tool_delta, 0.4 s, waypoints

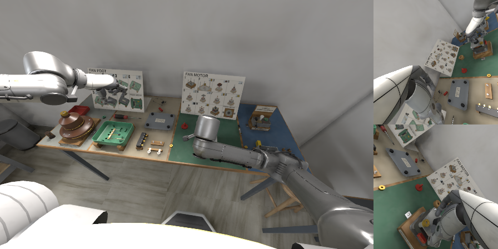R 91 527 381, 24 97 2, -10 0 99, 12, tips 16 31 123, 18 71 123, 7 47 80, -10 43 71. L -314 352 459, -4 96 27, -78 14 -61, 21, tips 16 -25 122, 17 -77 124, 7 -47 80, -11 -44 71. Base. Head 7 49. Camera 681, 0 75 66, 100 0 0

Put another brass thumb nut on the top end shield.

R472499458494506501504t500497499i499503500m500500500r500500500 L500500500500500500501t500500500i500500500m500500499r500500500 B500500500
